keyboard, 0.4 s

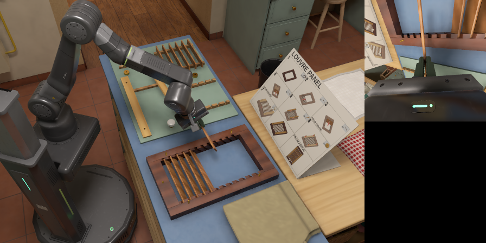R 75 1011 836, 39 90 21, -83 44 -34, 5. Base. Camera 2001, 0 76 65, 100 0 0

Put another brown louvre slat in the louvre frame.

> a26 s88 i3 l7 x5
